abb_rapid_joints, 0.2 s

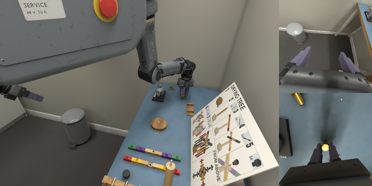R joints 6 12 83 70 32 -82 106, 87 -692 37, 0 0 -100, -64 -77 0, 25. L joints 36 33 -48 84 -61 -11 -138, 508 84 180, 13 -62 -77, -94 -33 11, 94. Torso joints 682. Camera -340 95 587, 64 -56 -53, -67 -74 -3
T_ROB_R: MoveAbsJ [6.1,12.1,82.7,70.3,31.7,-81.7,105.5], vmax, fine, tool0;
T_ROB_R: g_MoveTo 24.7;
T_ROB_L: MoveAbsJ [35.9,33.4,-48.4,84.0,-61.4,-11.1,-138.2], vmax, fine, tool0;
T_ROB_L: g_MoveTo 94.0;
Set_torso [681.8];

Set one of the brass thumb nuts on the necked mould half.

T_ROB_R: g_MoveTo 0.3;
